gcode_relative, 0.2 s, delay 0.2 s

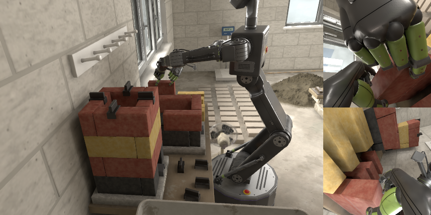R 554 -14 188, 57 20 -80, -31 95 2, 42, tips 15 8 124, 15 85 126, 6 44 74, -10 40 67, -22 39 60. L 651 18 189, 44 14 -89, -30 95 0, 41, tips 15 -8 125, 15 -85 126, 6 -44 74, -10 -40 67, -22 -39 60. Base. Camera -199 1495 813, 44 -78 -44, -89 -46 -7

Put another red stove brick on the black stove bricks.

T1 G91 G1 X0.0 Y0.0 Z0.0 A0.0 B0.0 C0.0 S35.5
T1 M100 (thumb) 0.0 5.1 0.0
T1 M100 (index) 0.0 -4.2 0.0
T2 G91 G1 X0.0 Y0.0 Z0.0 A0.0 B0.0 C0.0 S36.0
T2 M100 (thumb) 0.0 -4.3 0.0
T2 M100 (index) 0.0 4.2 0.0
